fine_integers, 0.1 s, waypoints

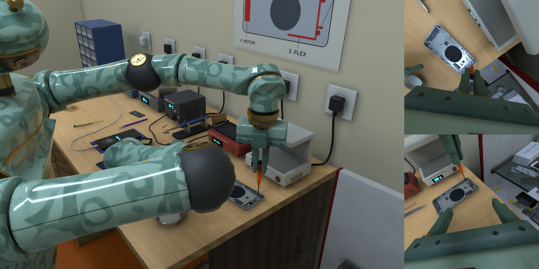R 523 -29 51, 81 -6 -58, -7 -100 0, 90. L 661 -26 92, 0 0 -100, 84 -54 1, 10. Base. Camera 346 -630 529, 24 85 -46, 96 -28 -2
52305,-2949,5075,27572,-1004,14278,9029,66108,-2636,9186,27569,14965,46,964,0,0,0

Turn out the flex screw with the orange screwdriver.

52250,-2891,5070,27575,-1005,14277,9029,66119,-2576,8985,18187,25569,106,86,-6,-2,12
